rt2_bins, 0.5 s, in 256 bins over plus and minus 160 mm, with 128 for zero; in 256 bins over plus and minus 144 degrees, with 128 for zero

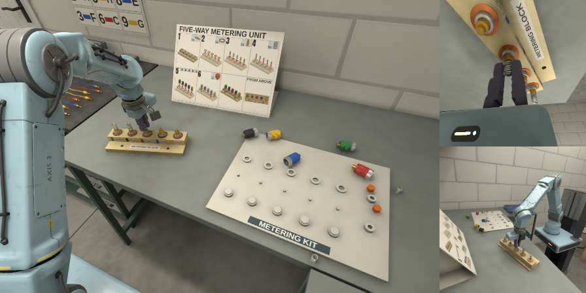R 575 210 79, 0 0 -100, -100 0 0, 12. Base. Camera 118 -313 599, 63 33 -70, 42 -91 -5

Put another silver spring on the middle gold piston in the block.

0 128 128 127 128 128 128 187 128 128 128
